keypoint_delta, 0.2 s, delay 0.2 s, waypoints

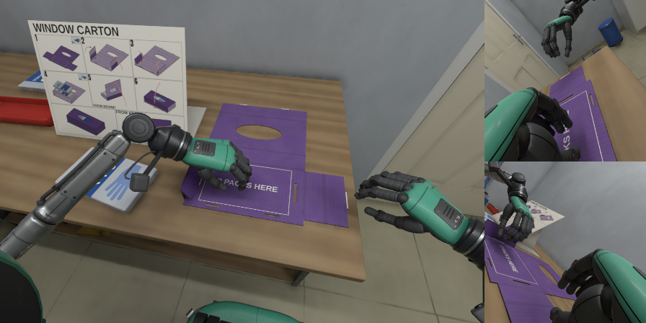R 238 403 211, -48 71 52, -49 -70 51, 26, tips 16 26 124, 21 67 126, 4 67 125, -12 68 122, -27 70 109. L -34 423 267, 27 96 -1, -96 27 4, 26, tips 15 -26 124, 20 -67 125, 4 -67 126, -12 -67 122, -28 -69 109. Base. Head 12 45. Camera 475, -2 78 62, 100 2 0

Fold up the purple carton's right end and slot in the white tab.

R497530506501499499501500499t500499500i500499500m500499500r500500500l500500500 L504526501504500500495502500t500500500i500500500m499501499r500500500l499500500 B500500500
